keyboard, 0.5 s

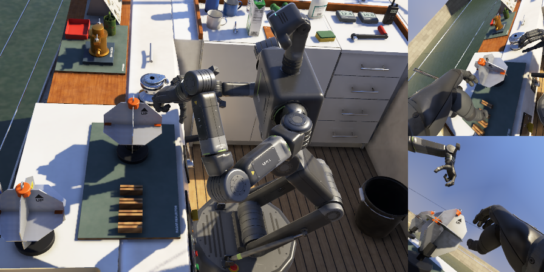R 22 1178 1445, -81 20 -55, -11 -98 -19, 40, tips 15 19 124, 21 74 125, 4 74 125, -13 75 122, -27 76 109. L 6 995 1126, 1 100 2, 81 0 -59, 70, tips 16 -4 124, 24 -89 125, 7 -89 125, -10 -40 66, -22 -39 60. Base. Camera 1359, 8 69 72, 99 -11 0

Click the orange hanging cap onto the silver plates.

esc
